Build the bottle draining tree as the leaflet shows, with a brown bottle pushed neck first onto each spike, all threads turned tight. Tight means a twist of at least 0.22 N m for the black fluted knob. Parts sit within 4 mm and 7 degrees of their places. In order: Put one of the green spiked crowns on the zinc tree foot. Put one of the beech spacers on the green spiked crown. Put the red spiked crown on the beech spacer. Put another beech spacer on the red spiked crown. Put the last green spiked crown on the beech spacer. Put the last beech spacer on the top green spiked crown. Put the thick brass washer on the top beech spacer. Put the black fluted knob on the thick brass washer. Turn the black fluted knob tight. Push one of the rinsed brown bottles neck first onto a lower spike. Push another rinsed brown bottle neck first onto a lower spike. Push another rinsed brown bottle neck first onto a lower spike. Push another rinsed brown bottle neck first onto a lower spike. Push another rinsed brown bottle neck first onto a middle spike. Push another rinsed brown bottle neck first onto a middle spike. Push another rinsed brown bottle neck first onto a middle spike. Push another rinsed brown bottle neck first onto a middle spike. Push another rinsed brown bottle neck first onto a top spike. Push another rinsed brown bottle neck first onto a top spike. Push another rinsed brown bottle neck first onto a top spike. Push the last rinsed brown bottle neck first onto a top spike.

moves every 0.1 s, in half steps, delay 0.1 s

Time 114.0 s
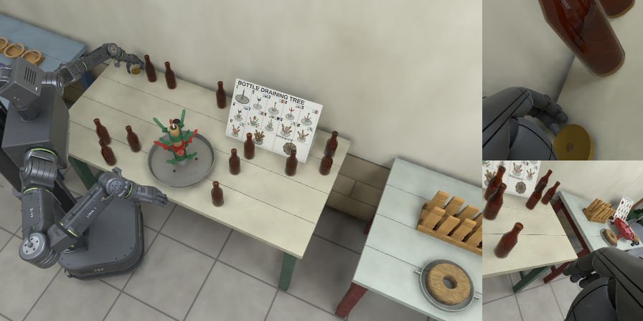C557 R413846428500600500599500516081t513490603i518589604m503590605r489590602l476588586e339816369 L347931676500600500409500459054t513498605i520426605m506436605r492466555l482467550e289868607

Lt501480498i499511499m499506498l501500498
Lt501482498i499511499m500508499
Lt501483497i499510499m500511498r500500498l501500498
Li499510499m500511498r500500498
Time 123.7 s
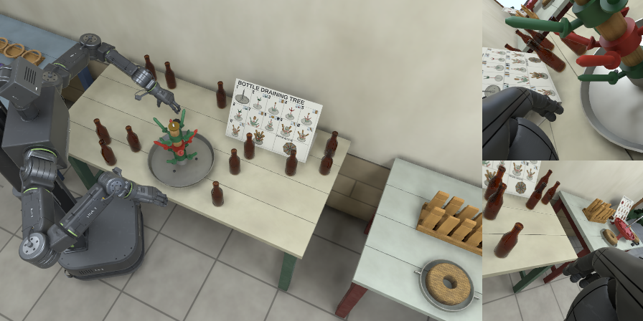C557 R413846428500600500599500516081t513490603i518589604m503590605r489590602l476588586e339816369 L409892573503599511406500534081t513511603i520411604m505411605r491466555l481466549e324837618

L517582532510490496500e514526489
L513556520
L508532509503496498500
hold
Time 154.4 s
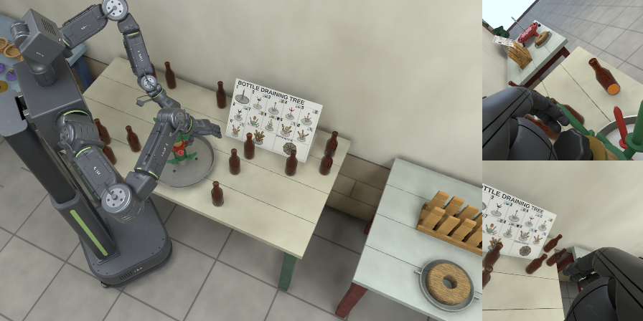C557 R462801466500600500588500547081t513490603i518589604m503590605r489590602l476588586e412771386 L423856527501600499408501538048t512491605i519430606m506431605r492466555l482467550e380752577

L492504505502368503500e512612523
L490504506502366503500
L492502505501366502500e536560449
L494502499501366502500e549508401
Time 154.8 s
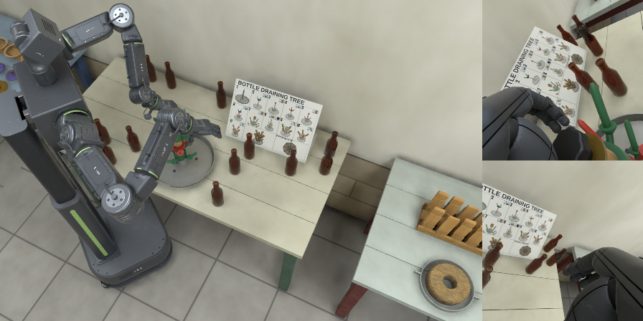C557 R462801466500600500588500547081t513490603i518589604m503590605r489590602l476588586e412771386 L422856528499600499406499465048t512491605i519430606m506431605r492466555l482467550e382767580

L498500497502366499500e549468375
L500500496503364498500e540456369
L499498498503364498500e530464378
L499498498503364498500e519474391
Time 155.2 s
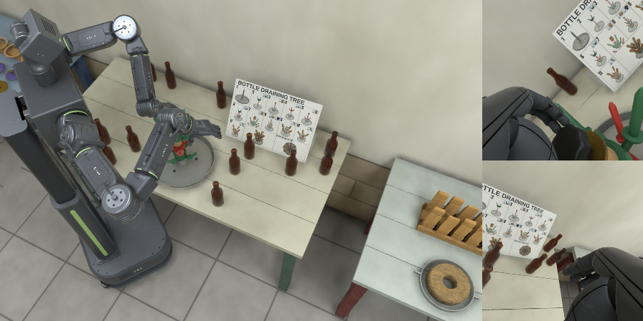C557 R463802465500600500588500547081t513490603i518589604m503590605r489590602l476588586e412771386 L422857528499600500457499410048t512491605i519430606m506431605r492466555l482467550e390766563

L500498496501390497500e511484420
L501498494501432497500
hold
hold
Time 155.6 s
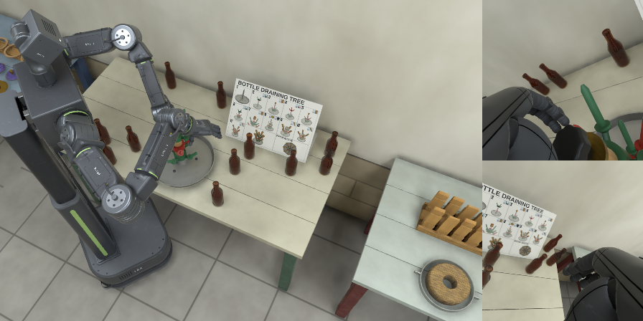C557 R463801465500600500588500547081t513490603i518589604m503590605r489590602l476588586e412771386 L422856528500600500512500401048t512491605i519430606m506431605r492466555l482467550e392763549

L498502501
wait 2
Li501499500m500501500
Lt500494500i501505500m500506500
L498504501500502500500t500489500i500511500m500512500
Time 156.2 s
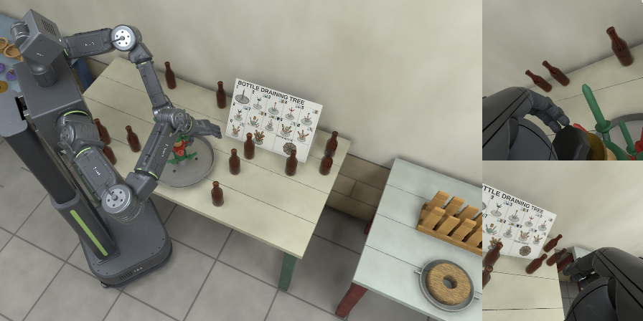C557 R463801465500600500588500547081t513490603i518589604m503590605r489590602l476588586e412771386 L422856528500600500514500401048t512491605i520430606m506431605r492466555l482467550e392763548

L498504501500504500500t500488500m500512500
L497504502500508500500t500489500i500512500m500512500
L497502499500520500500t500496499i500503499m500503499e497496511
L497502499498536501500t501488497i499506498m499506497r500500498l500500498e498502523
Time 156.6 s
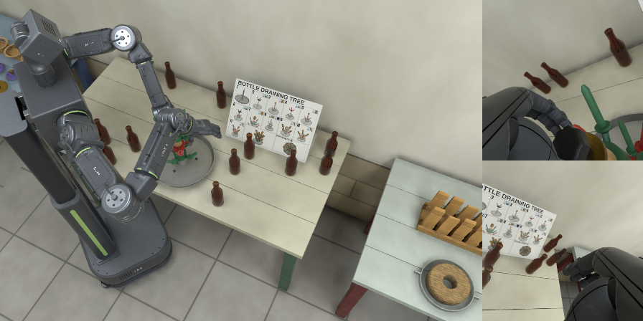C557 R462801465500600500588500547081t513490603i518589604m503590605r489590602l476588586e412771386 L422856528500600501511501401033t513485606i520439607m506439607r492466555l482467550e392763548

L497504499498566501500t501479494i499509497m499509495e494504544
L497502499497598499500t501478494i499510497r500500498l501500498e489508568
L497502499499620498500t501478494i499512497m500512496r500500498l501499498e481516594
L497502499499630498500r500500498e474528609
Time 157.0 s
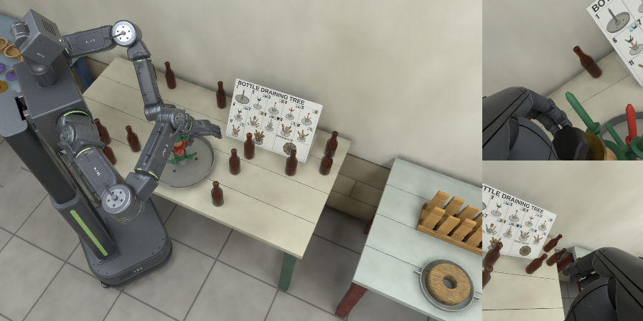C557 R463802465500600500588500547081t513490603i518589604m503590605r489590602l476588586e412771386 L422857528499600500471500404032t513483604i520439605m505439605r492466553l482467548e391764554

L497502499499632498500r500500498l500500498
L497502499499632498500r500500498l500500498e459502604
L494502499499632498500e446516617
L494500499499632498500m500511497r500500498l500500498e434528621
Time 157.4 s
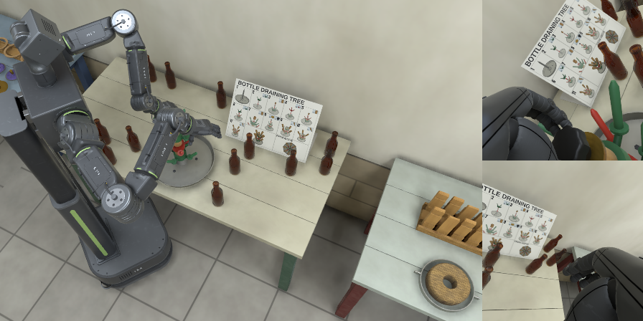C557 R462801466500600500588500547081t513490603i518589604m503590605r489590602l476588586e412771386 L422857528499600500414500449032t513484605i520439605m505439605r492466551l482467546e387766570

L496500500499634498500
L496502500499634498500r500499498l500499498e441492582
L496502500499634498500
L496502500497634499500
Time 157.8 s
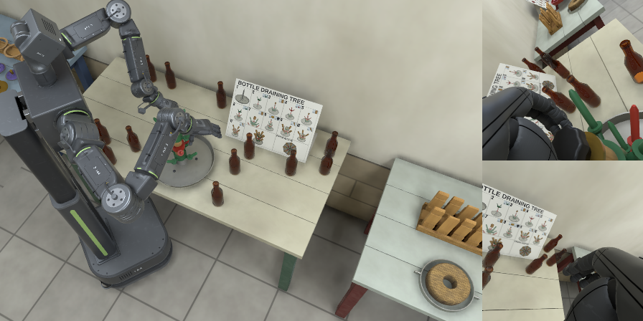C557 R462801466500600500588500547081t513490603i518589604m503590605r489590602l476588586e412771386 L422857528499600501402499522032t512484604i520439605m505439605r492465549l482466544e377768587

L497500499497634499500
L500498500497632499500r500499499l500499499e533424425
L500498500497632499500e537458427
L497500502501634502500i499509498m500509497e531502452
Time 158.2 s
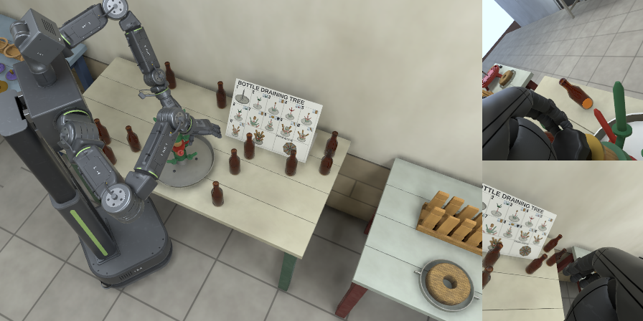C557 R462801466500600500588500547081t513490603i518589604m503590605r489590602l476588586e412771386 L422857527502600499445502583032t512486605i520441605m505441605r492464548l482465543e377758584

L495500503504634502500e526542477
L495500503504634502500e522570491
L497502502503632501500e521590492
L498500504503632501500e523600481
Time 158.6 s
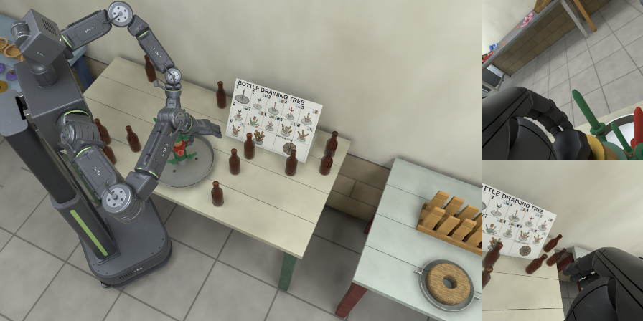C557 R463801466500600500588500547081t513490603i518589604m503590605r489590602l476588586e412771386 L422856527500600499519501598032t513486605i520441605m505441605r492464547l482465542e382761578

L498502504502630499500e530588458
L500502504502630499500
L498502501503630501500t501475494e546508389
L500502500501626502500e543456350
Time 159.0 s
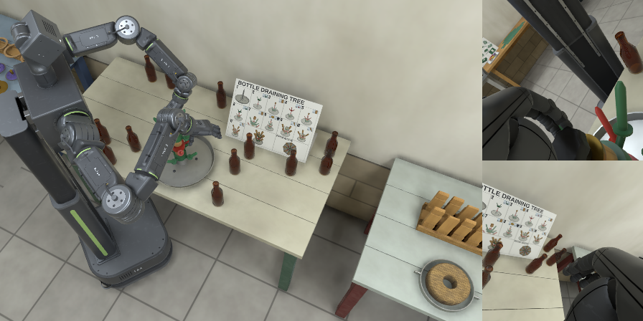C557 R462801465500600500588500547081t513490603i518589604m503590605r489590602l476588586e412772386 L421857528501600499581500559032t512485604i520440605m505440605r492464547l482465542e386775573

L500500500501590502500e534446366
L500500500502550499500t502477494
hold
hold
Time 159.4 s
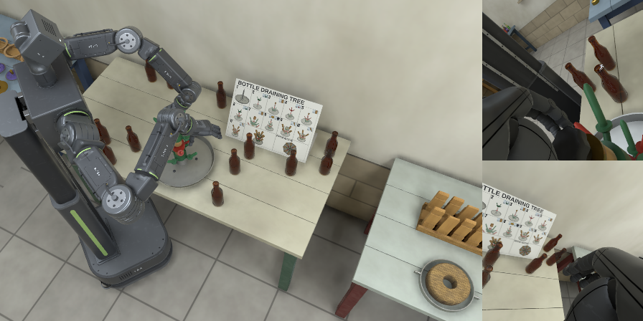C557 R463802465500600500588500547081t513490603i518589604m503590605r489590602l476588586e412771386 L422857528500600500599500515032t513484605i520440605m505440605r492464547l482465542e392770554

hold
L500500500500500500500
hold
hold
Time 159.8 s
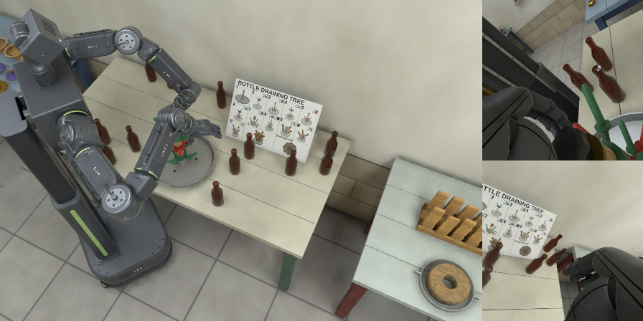C557 R462801465500600500588500547081t513490603i518589604m503590605r489590602l476588586e412771386 L422857528500600500599500514032t513484604i520440605m505439605r492464547l482465542e392769552

hold
Lt500488498i499505499m500506498
L497500499500496500500t500501500i500501500m500501500
L497500499500488500500i500499500m500499500e496504519
L497500499500472500500t500502500i500499500m500499500e493510538
L498502501499438498500t500502500i500498500m500498500e483522579
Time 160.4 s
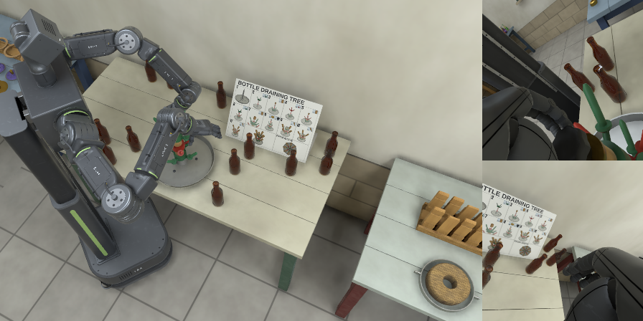C557 R462801465500600500588500547081t513490603i518589604m503590605r489590602l476588586e412771386 L422856528500600500599500516035t513486605i521438606m505438606r492464547l482465542e392769553

L497502502499406498500t500502500i500497500m500497500e468528615
L498502504500380500500t500506500i499492500m500493500r500500501l500501503e454540637
Re500498500 L497500502500370500500t500505500i499493500r500502505l500501502e437544644
L497498502500364500500t500503500i499496500r500501504l501502505e430530633
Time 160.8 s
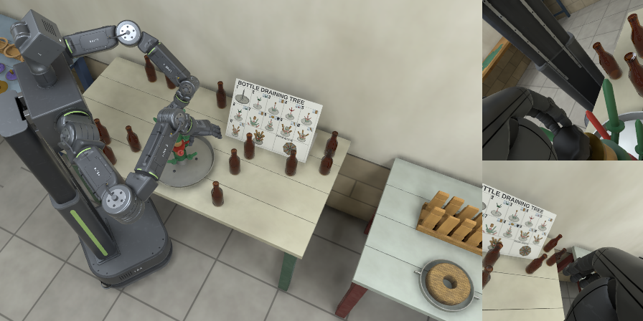C557 R463802465500600500588500547081t513490603i518589604m503590605r489590602l476588586e412771386 L422857527500600501582499557041t513488605i521435606m505435606r492464547l482465543e389774568

L498498501497364499500l500501502
L497498499497364499500r500500502l501502503
L497498499496364498500l500501502
L496500498497364499500r500500502
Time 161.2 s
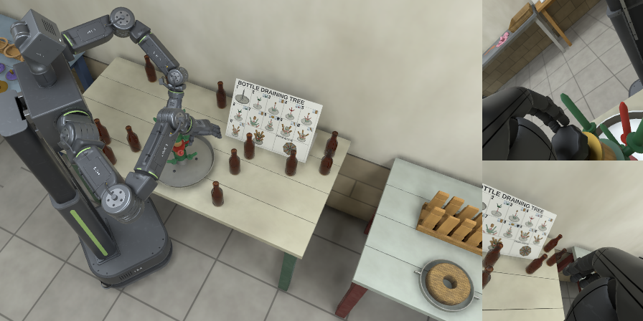C557 R462801466500600500588500547081t513490603i518589604m503590605r489590602l476588586e412771386 L422857528500600502520498598048t512491605i520430606m505430606r492465552l482467547e378775587

L496498498496368498500
L497498499496390498500r500500502l500500501
L498498504496412498500l500500501e521416435
L497500507499430498500e513452457
